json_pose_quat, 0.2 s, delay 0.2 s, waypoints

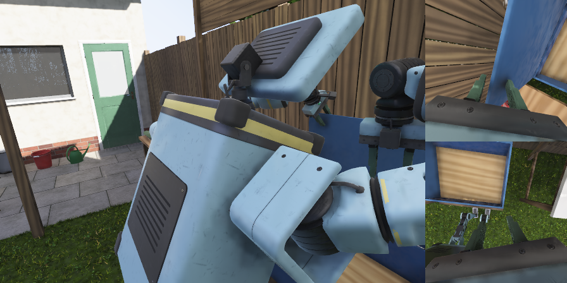R 341 -222 533, 9 0 -100, 33 -94 3, 46. L 692 201 546, 67 -1 -74, -74 1 -67, 44. Base. Camera -224 -472 776, 45 85 -28, 87 -48 -6
{"right": {"position": [0.341, -0.222, 0.533], "rotation": [0.008, 0.985, 0.168, 0.043], "gripper": 0.046}, "left": {"position": [0.692, 0.201, 0.546], "rotation": [0.251, -0.657, 0.663, -0.257], "gripper": 0.044}, "base": [0.000, 0.000, 0.000]}

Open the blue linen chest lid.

{"right": {"position": [0.342, -0.222, 0.533], "rotation": [0.009, 0.984, 0.171, 0.042]}, "left": {"position": [0.697, 0.201, 0.546], "rotation": [0.249, -0.657, 0.665, -0.252]}}
